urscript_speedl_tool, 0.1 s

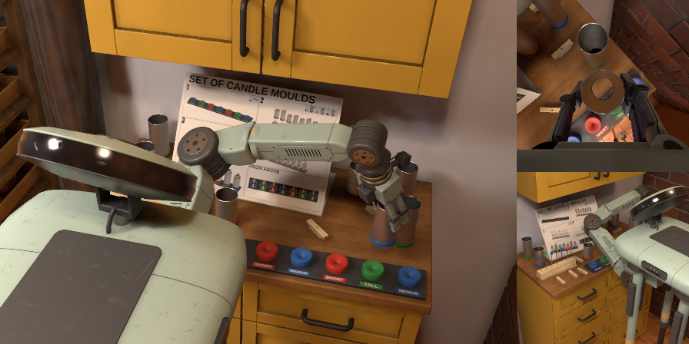R 313 877 1026, 35 91 23, 56 -1 -83, 54. Camera 1017, 2 60 80, 100 -3 0

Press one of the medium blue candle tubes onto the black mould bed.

speedl(in_tool([0.018, 0.180, -0.009, -0.21, 0.01, 0.55]), a=5)
rq_move(168)
